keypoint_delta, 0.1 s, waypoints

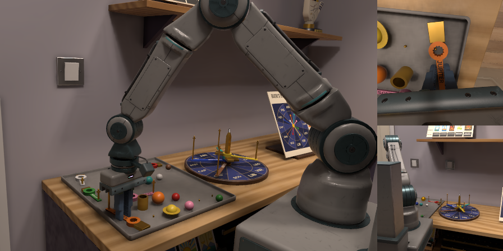R -139 404 735, 0 100 0, -62 0 -78, 12. Base. Camera 423, 1 22 98, 100 -6 0

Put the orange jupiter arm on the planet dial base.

R502470504493500490508500508 B500500500
